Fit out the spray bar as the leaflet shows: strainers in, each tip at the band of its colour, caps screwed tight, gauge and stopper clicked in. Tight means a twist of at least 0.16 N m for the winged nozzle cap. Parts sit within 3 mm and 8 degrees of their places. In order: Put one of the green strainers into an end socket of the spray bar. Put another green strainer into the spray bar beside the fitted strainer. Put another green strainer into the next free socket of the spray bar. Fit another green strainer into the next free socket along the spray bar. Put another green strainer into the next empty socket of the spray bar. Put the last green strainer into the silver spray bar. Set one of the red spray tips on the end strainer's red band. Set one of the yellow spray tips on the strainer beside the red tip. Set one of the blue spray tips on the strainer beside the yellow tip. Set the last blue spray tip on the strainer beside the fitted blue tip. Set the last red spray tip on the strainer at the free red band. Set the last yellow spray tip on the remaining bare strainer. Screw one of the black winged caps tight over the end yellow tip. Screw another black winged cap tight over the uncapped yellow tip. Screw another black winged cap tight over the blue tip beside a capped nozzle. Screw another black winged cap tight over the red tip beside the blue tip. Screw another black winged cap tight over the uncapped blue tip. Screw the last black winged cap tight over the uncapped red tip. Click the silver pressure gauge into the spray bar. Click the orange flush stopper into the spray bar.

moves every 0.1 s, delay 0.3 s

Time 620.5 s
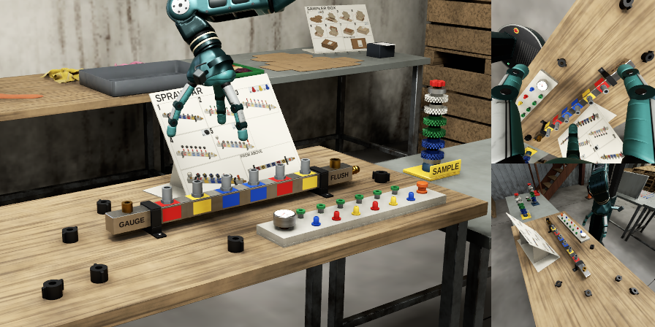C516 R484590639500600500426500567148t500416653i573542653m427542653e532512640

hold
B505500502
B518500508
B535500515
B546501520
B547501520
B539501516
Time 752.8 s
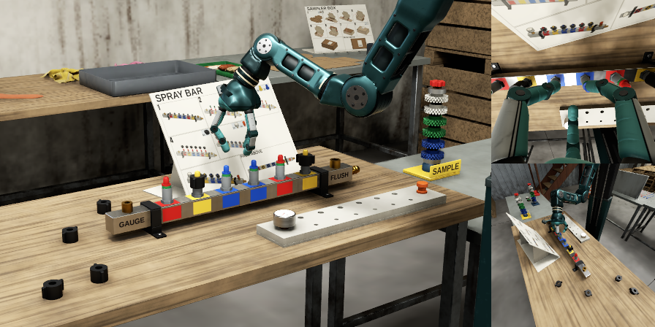C516 R497617699500600500600500503047t500468652i528516653m472516652e567578662

B461498568
B463498564
B468498556
B475499544
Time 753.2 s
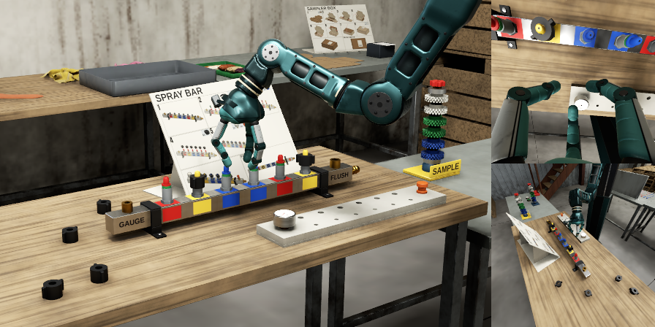C516 R500617666500600501598500522047t500468652i528516653m472516652e574578644

B484499529
B494500513
R498501503 B506500510
R497502503 B519500520
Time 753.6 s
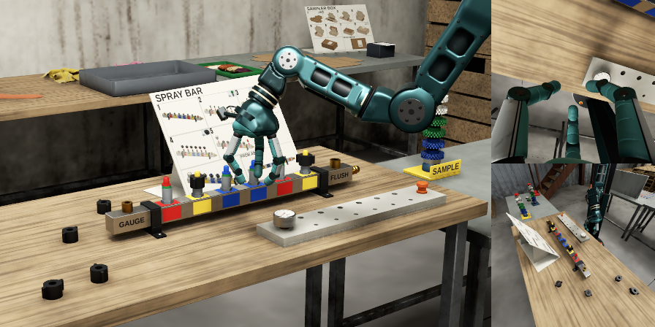C516 R507617639500600501592500538047t500468652i528516653m472516652e584578629

B532501538
B544502554
R496502497 B554503564
B560504569
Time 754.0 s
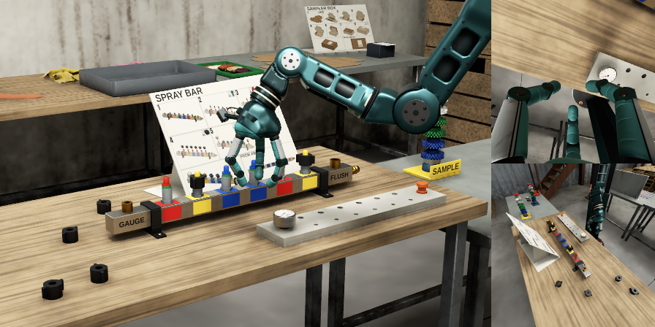C516 R505616635499600500591500541047t500468652i528516653m472516652e582578628

B562504571
B562504569
B558504565
B551504557
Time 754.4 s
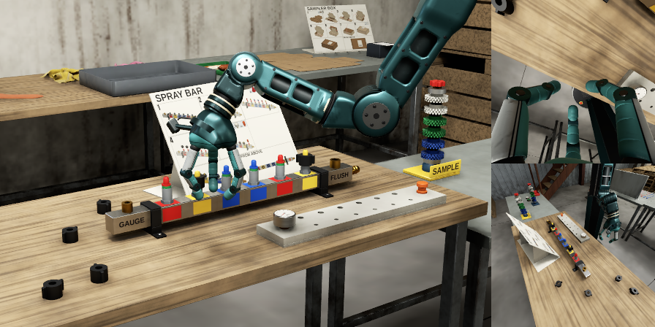C516 R481617614500600500582500557047t500468652i528516653m472516652e559578620

B541503545
B529502530
R503498502 B515501514
R503497504 B506501499
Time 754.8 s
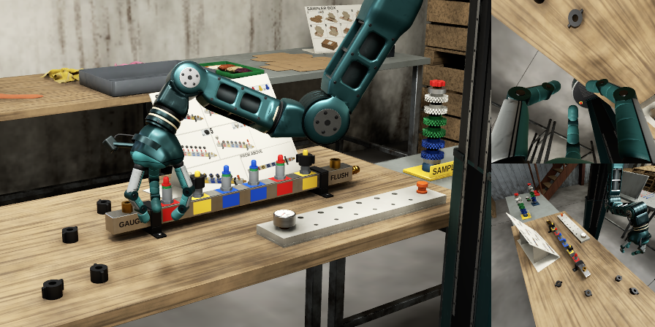C516 R459617586500600500570500572047t500468652i528516653m472516652e535578607

B509501484
B519501469
B529500454
R493504499500501499500 B537499440
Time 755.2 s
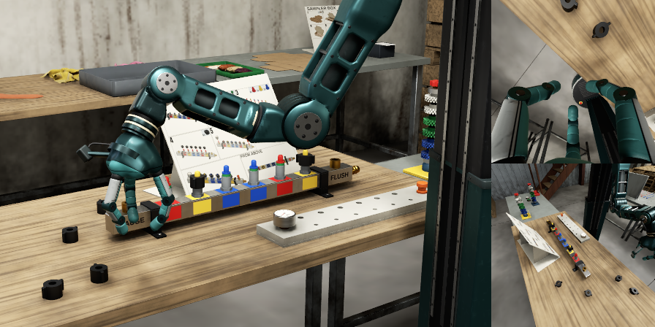C516 R453617577500600501566499575047t500468652i528516653m472516652e527578602

B544498431
R498501502 B548498425
B549497422
B548497422
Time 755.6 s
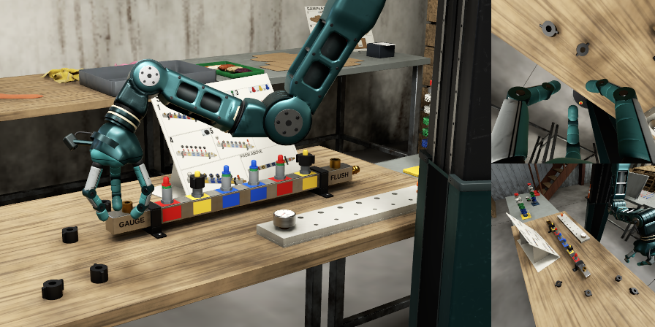C516 R440616591500600500574500567047t500468652i528516653m472516652e515578608

B545497427
B540497436
B533498447
B524499461
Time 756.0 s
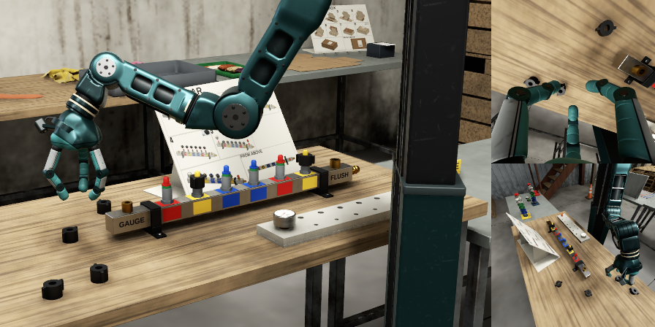C516 R417617621500600500587500549047t500468652i528516653m472516652e495578621

B515499476
R503498498
hold
hold
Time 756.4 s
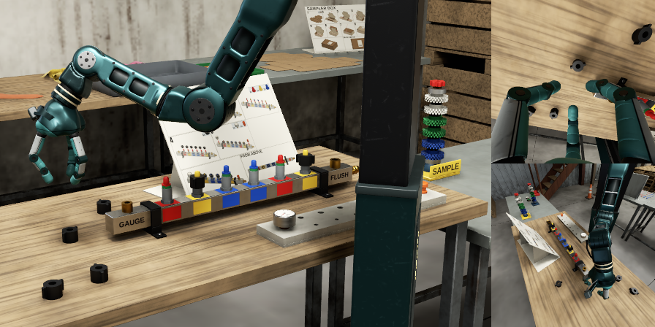C516 R405617646501600500594499535047t500468652i528516653m472516652e483578633

hold
hold
hold
R500500500
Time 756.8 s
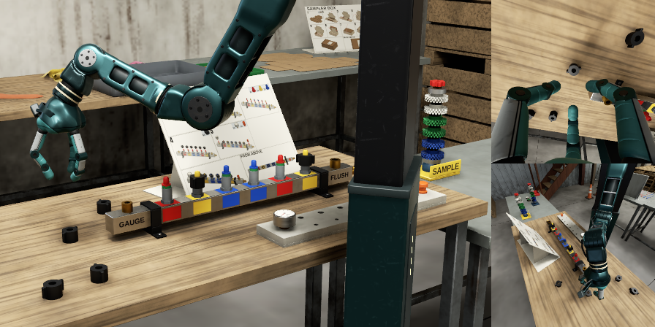C516 R405617648500600500594500533047t500468652i528516653m472516652e482578635

hold
hold
hold
R501496501500499500500
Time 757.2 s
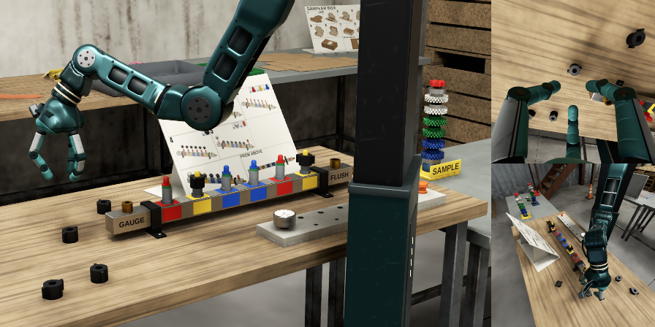C516 R404617648500600500594500533047t500468652i528516653m472516652e482578635

R502491504500498500500
R507488509500497500500
R513490514500497500500
R516500516500497500500
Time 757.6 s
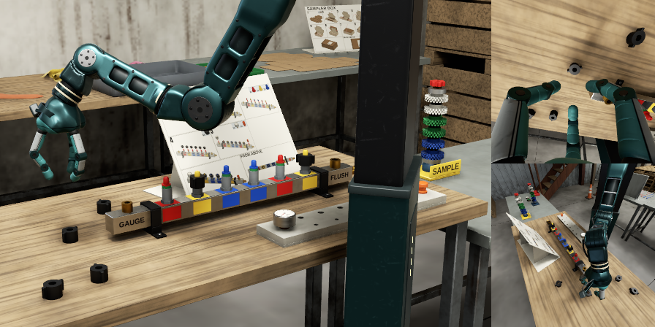C516 R405616648500600500594500534047t500468652i528516653m472516652e482578635

R514512515500496500500
R508526509500495499500
R501535502500494499500
R493541493500493500500
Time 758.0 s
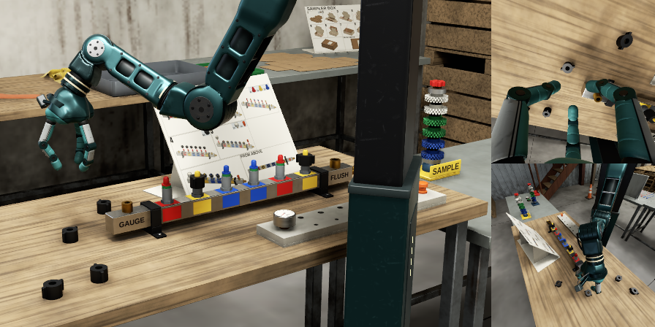C516 R409613653500600500593500538047t500468652i528516653m472516652e484578637

R487543486500492500500
R487540484500493500500
R489533487500495501500
R493522493500496501500
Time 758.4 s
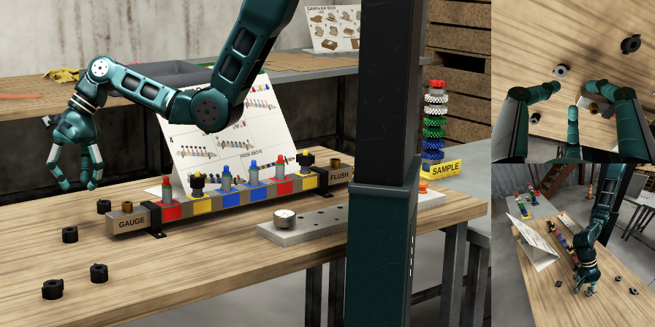C516 R410627654500600500589500546047t500468652i528516653m472516652e486579637

R498513497
R500506499
R500503500
hold
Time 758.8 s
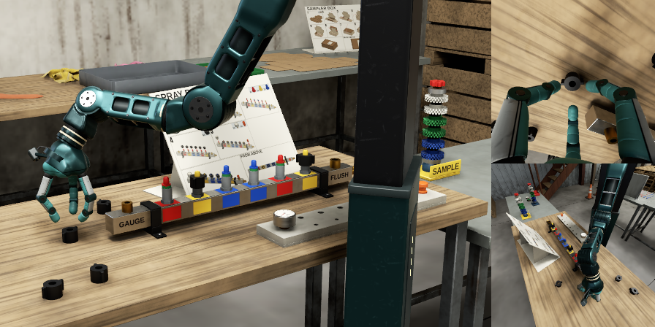C516 R406641649501600500585499553047t500468652i528516653m472516652e482578636

hold
R500500500
hold
hold
hold
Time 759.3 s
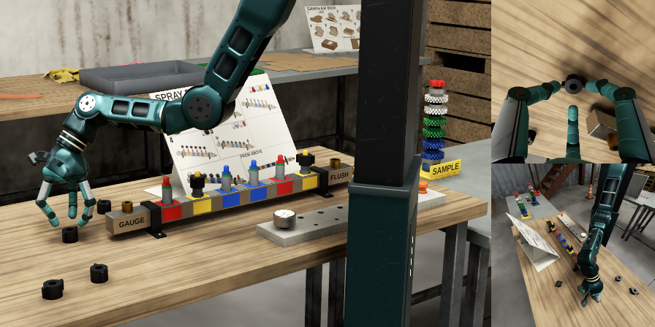C516 R406643649500600500584500554047t500468652i528516653m472516652e482578636

R499507501500499500500
R498514501t500503500i497498500m502499500
R499517501t500508500i492496500m507496500
R500515501t500507500i495497500m505497500
R500512500t500505499i494496498m506497499
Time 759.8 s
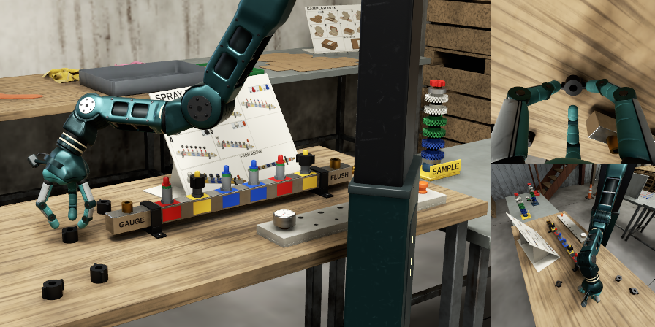C516 R405645649500600500584500554047t500468652i528516653m472516652e482577636

R500508500t500501500i498499500m501499500
Rt500504500i496498500m504498500
R500501500i501501501
Rt500499500m501500500
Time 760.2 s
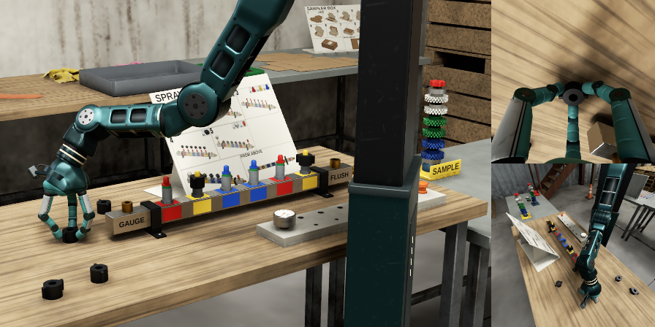C516 R405651649500600500584500554033t500475652i521512652m478513652e480576637

Rt500505498i492496497m506496497
R500499500t500510495i484491492m513492493
R500494500i485492493
R502488501500501500500
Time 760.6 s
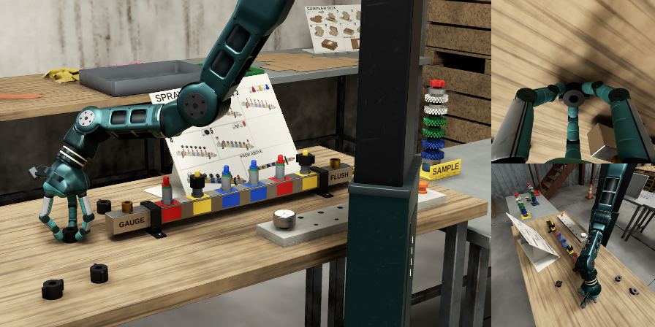C516 R405651649500600500584500554032t500476653i522513653m479512653e480576637

R508478505500504500500
R516469510500507500500
R526465516500509500500t500510496i486492493m514492493
R534465521500510500500t500512495i484491492m516491492
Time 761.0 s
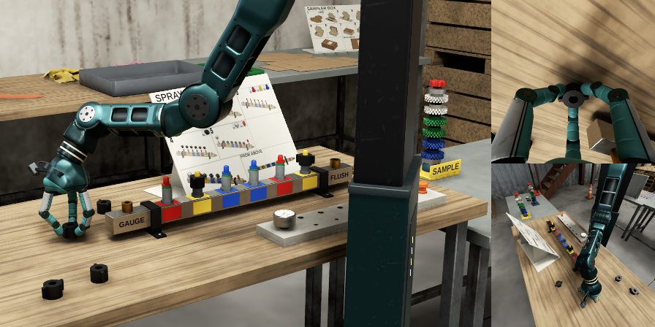C516 R406648650500600500585500553028t500478651i520511652m480511651e481577637

R539467524500510499500t500513494i482490491m517490491
R542470525500510499500
R544474525500511499500
R545477526500511499500
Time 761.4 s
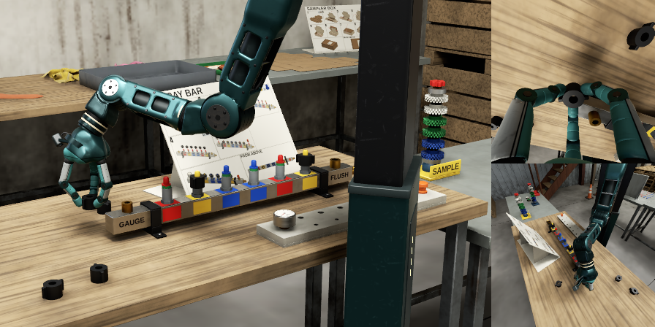C516 R418633657499600500591501542028t500478651i520511652m480511651e492582636

R546481526500510499500
R548483526500510499500
R549486525500510499500
R549489525500511499500
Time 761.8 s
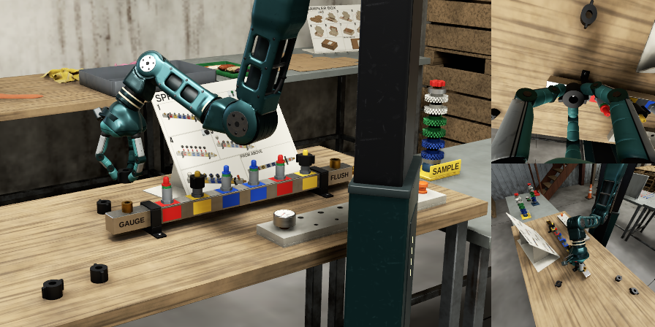C516 R437622667499600500596501527028t500478651i520511652m480511651e503585635

R550493525500511499500
R551496526500510499500
R552499525500510499500
R551503524500510499500
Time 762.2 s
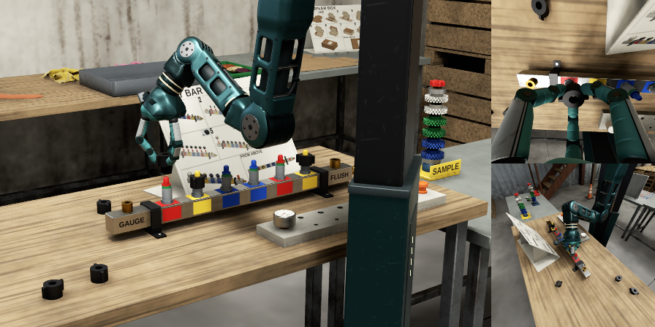C516 R458616678499600500599501512028t500478651i520511652m480511651e512587633

R546506521500509499500
R539508518500508499500
R526508512500505499500
R515506507500503499500
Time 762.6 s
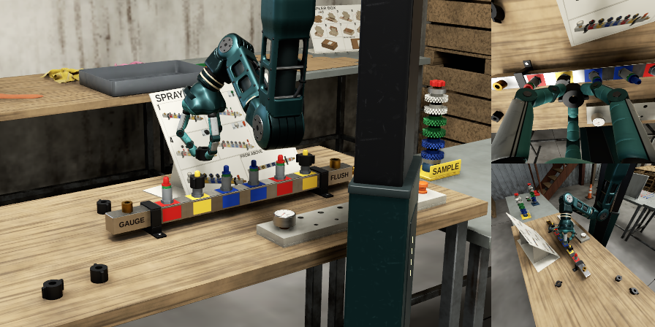C516 R480616687499600500600501497028t500478651i520511652m480511651e517587631

R507503503
R503501502
hold
hold
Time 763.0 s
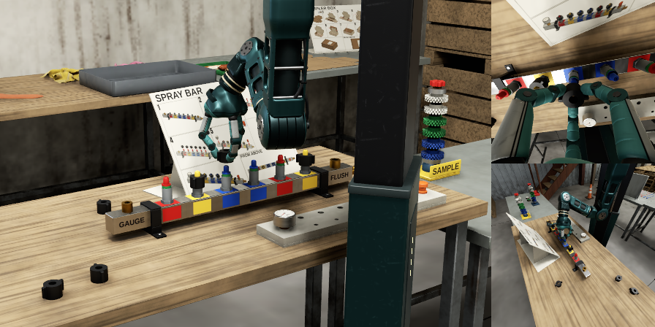C516 R490619692500600500599500490028t500478651i519511652m480511651e519587631

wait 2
Ri482491491
Ri481491491
Ri481491491m517489492
Ri481491491
R500501500i482491490m517489491
R498506500i481491491m517489491
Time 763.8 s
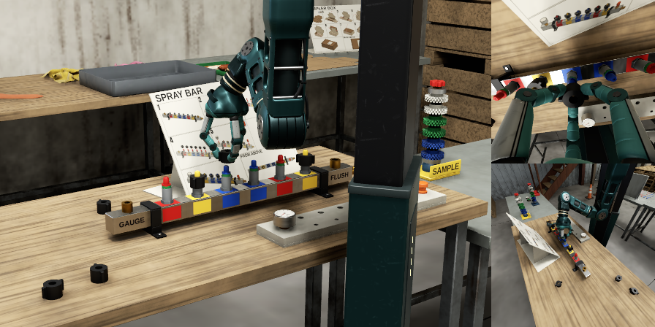C516 R490619692500600500599500490028t500478651i519511652m480511651e519587631

R497511501i481491491m517489491
R498514501i481491491m517489491
R499516500i481491491m517489491
R499516500i481491491m517489491
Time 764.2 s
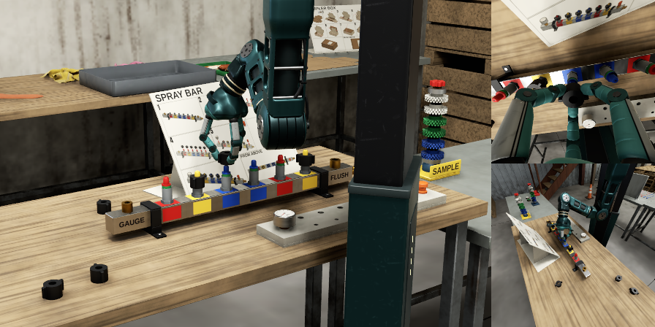C516 R490621692500600500599500490028t500478651i519511652m480511652e519587630

R500514500i481491491m517489491
R500511500i481491491m517489491
R500508500i481491491m517489491
Ri481491491m517489491
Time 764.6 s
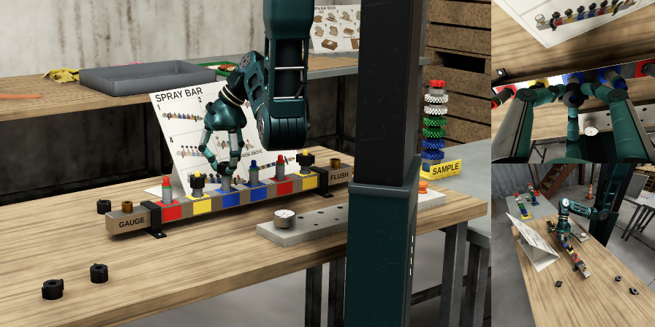C516 R489627692500600500599500490028t500478651i519511652m480511652e519588629

R500501500i481491491m517489491
Ri481491491m517489491
Ri481491491m517489491
Rt500509496i486493493m513491493
R499500501t500503499i495498498m504497498
R499499502t500499500i501500500m499500500
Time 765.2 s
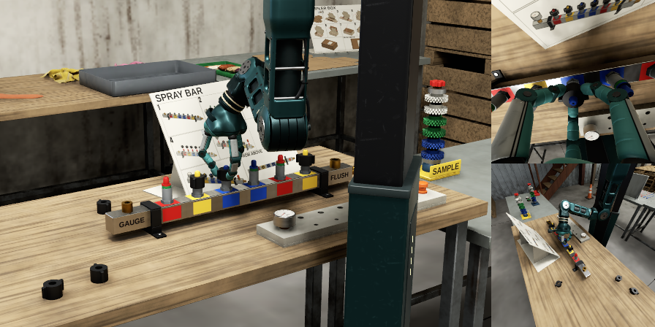C516 R489630692500600500599500490028t500478651i519511652m481511652e519588628

R498499504t500499500
R498498505t500498500i501501500m499501500
R497497506t500497500i502501500m499500500
R495497507t500494500i506503500m498501499
R488498506t500490500i509505500m495503498
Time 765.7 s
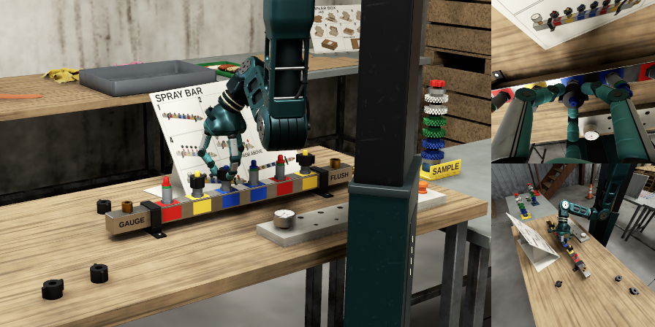C516 R489630693500600500599500490032t500477651i520512652m477513653e519588629

R481498504t500491501m496502498
R480499506
R483500509
R489500516t500499500i501501500
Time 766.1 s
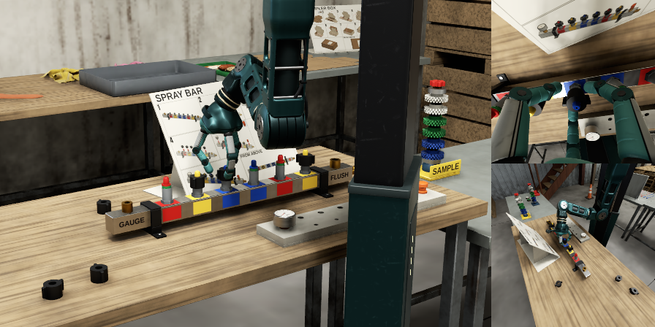C516 R486629695500600500599500490049t500469652i527515652m468519653e518587631

R495500522
R503500523m504498499
R510500522
R519501515501500500500m503498500
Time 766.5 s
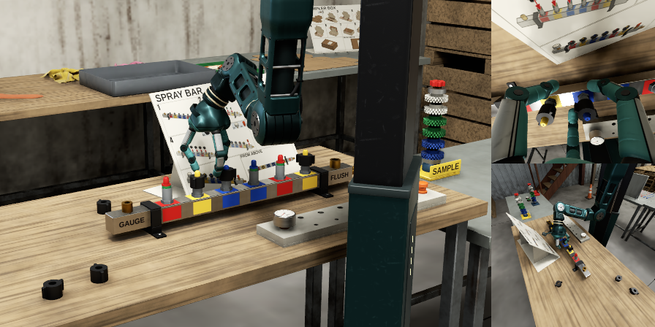C516 R479629700500600500599499490056t500465652i530517652m466520652e516587636

R524501506
R525501495m500500501
R522501487m499501502
R515501482m498501502
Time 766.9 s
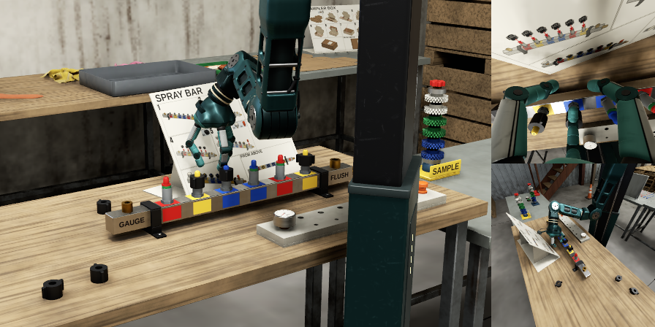C516 R484628708500600500599500489052t500465652i530517652m471516651e515585643

R507502481m496502502
R498502481m495503502
R491501482
R483500485m495503501
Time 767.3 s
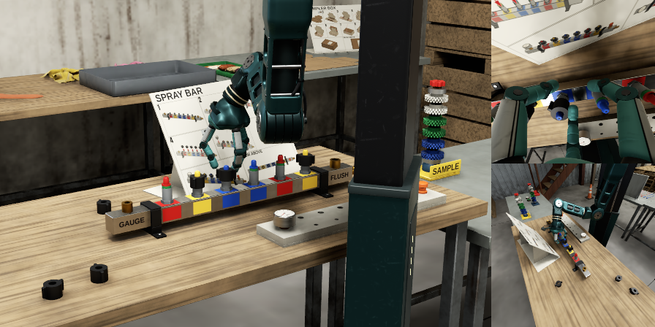C516 R491628703500600501599500489050t500465652i530517652m474515652e518586638

R477500489
R476500496m502499499
R479501503
R485500512m504498498
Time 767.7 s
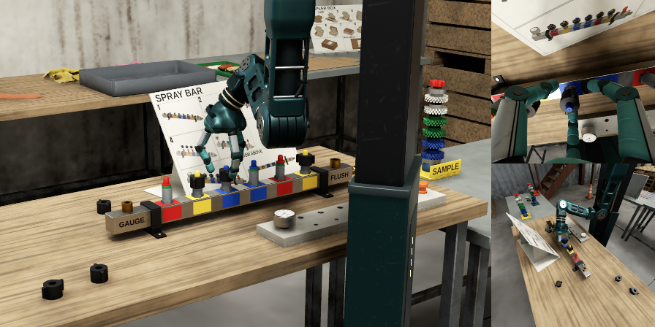C516 R488629696500600500599500489057t500465652i530517652m465520654e518587632

R491500518m504497498
R497500522m505497498
R504500522m506497498
R513500519m505497499
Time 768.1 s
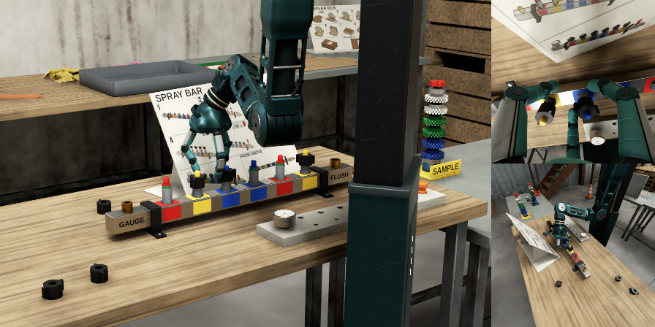C516 R480629699500600500599500489057t500465652i530517652m465520653e517587634

R520501513m503498500
R524501504
R524501494m499500501
R519501486m498501501
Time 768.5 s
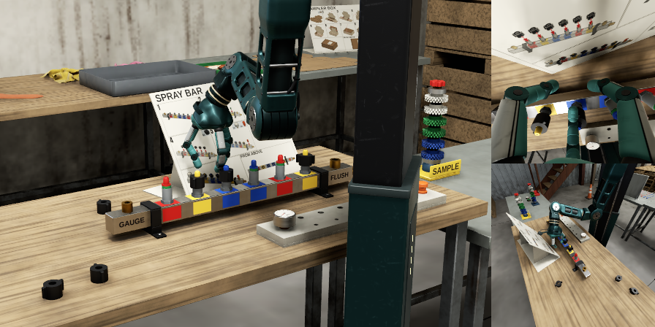C516 R482629707500600500599500489052t500465652i530517652m472516651e515585642

R513501481m496502501
R505501481m495503502
R497501482m494503502
R488501483m494504502
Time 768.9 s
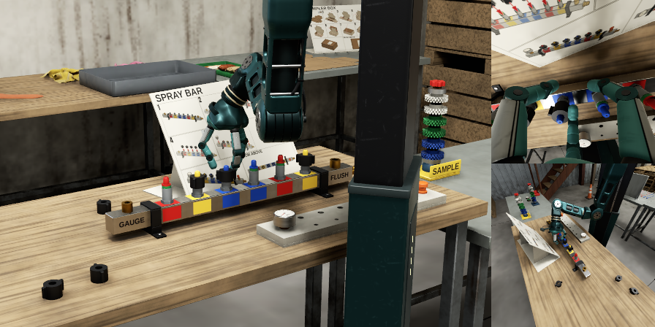C516 R491629704500600501599500489050t500465652i530517652m474515651e518586639

R481501485m495503501
R477500492
R478500498
R483500504m503498499
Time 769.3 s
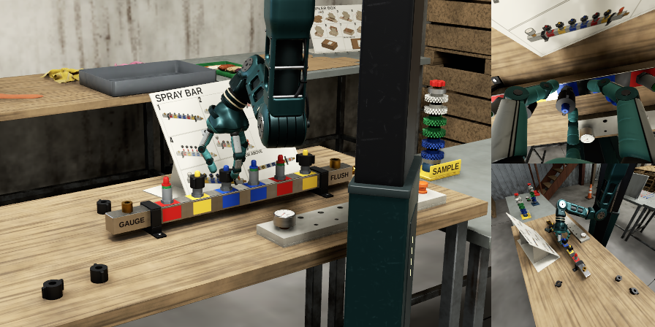C516 R489629697500600500599500489056t500465652i530517652m467519653e519587632

R488500509m504497499
R492499512m508495498
R493499513m512493498
R494499511m516491497
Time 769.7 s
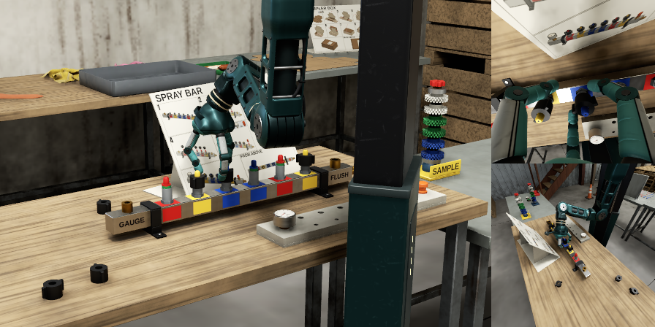C516 R482630696501600500599499489060t500465652i530517652m461523654e517587633

Rm521488497
Rm524486496
Rm527485495
Rm529483493
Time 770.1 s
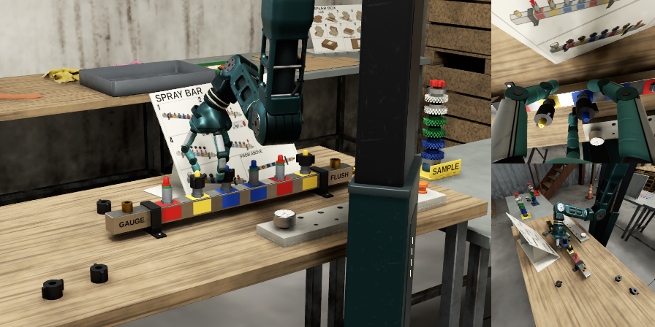C516 R480630699501600499599499489064t500465652i530517652m455526654e516587636

Rm530483492
Rm531482491
Rm531482490
Rm532482489
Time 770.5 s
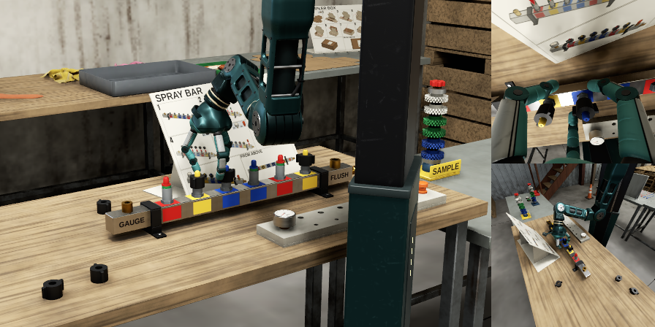C516 R481630698501600499599499489062t500465652i530517652m459524654e516587636

R496498511m533481488
R496498517m534481487
R496498520m535480486
Rm537479485
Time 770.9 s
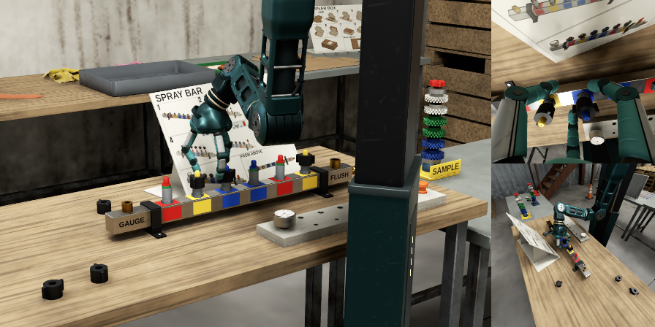C516 R481630698501600499599499489060t500465652i530517652m461522654e516587636

R496498517m540477484
Rm542476482
Rm543475481
R496497512
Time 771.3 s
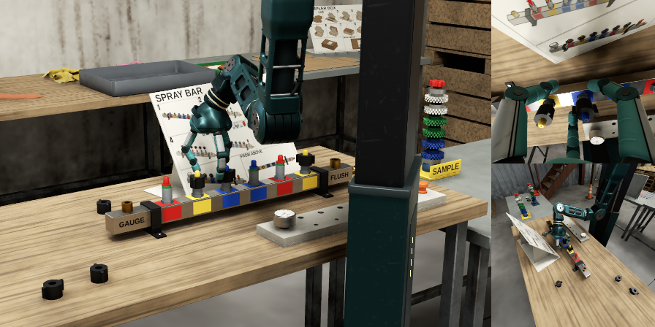C516 R481630699501600498599499489062t500465652i530517652m459524654e516586638

R497495501
R498492496
R497487501
R493480506m513493496
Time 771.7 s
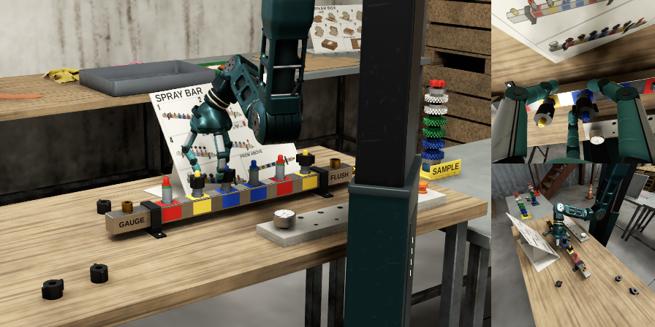C516 R481630698501600498599499489059t500465652i530517652m462522654e516586637

R491474508502501501500t500504499i494497499m507496498
R483473505501503501500t500511497i487493496m509495497
R471479497499504500500t500517495i480489492m508495496
R459487492499505499500t500499501i502501501m491505503
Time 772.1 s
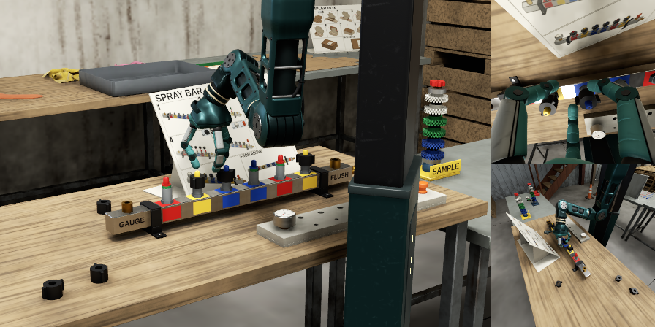C516 R479624696500600501599500489044t500465652i530517652m481511649e517587634

R450498491500506500500
R446509492501506500500i512507505
R446517495500507500500
R449523498500507501500
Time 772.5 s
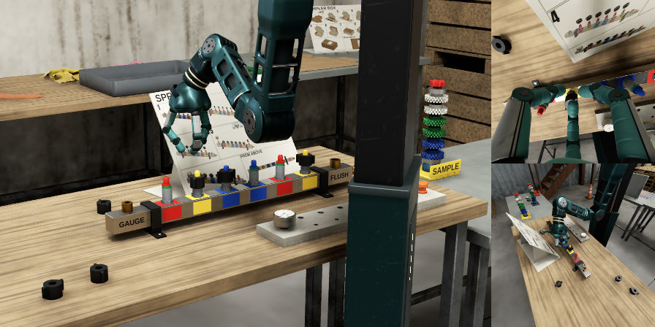C516 R466617695501600500598499482029t500475650i519511649m482511649e512586638

R452528499500507501500
R453530500501507501500
R453531501501507501500
R456530501501506501500
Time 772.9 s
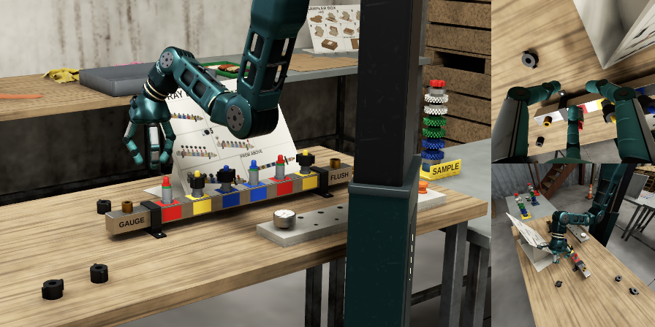C516 R443625693501600500596499472047t500468652i528516652m473516652e504584641

R461528502500506501500
R470522502500505501500
R481513502
R490507501501501501500
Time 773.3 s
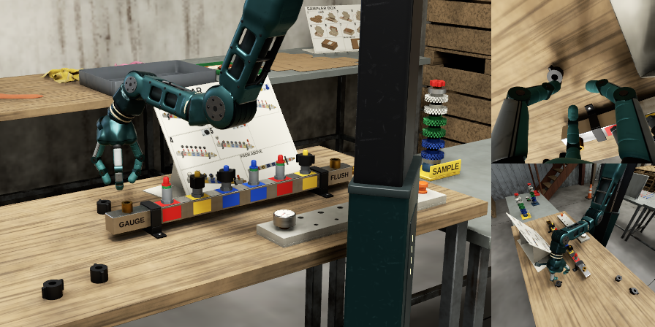C516 R424637694501600500593499463047t500468652i528516652m472516652e492580646

R496503500501501501500
R499502500
hold
hold
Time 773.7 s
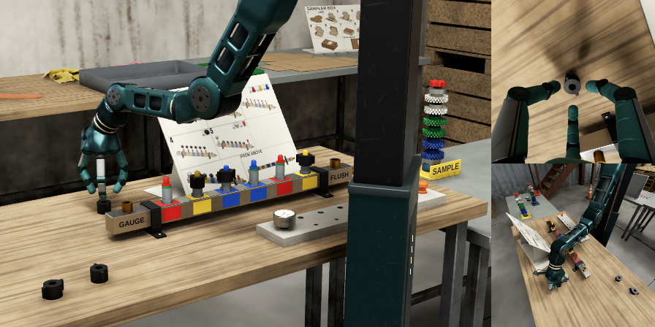C516 R416643695500600500592500460047t500468652i528516652m472516652e485576649

hold
hold
hold
R500507500500503500500
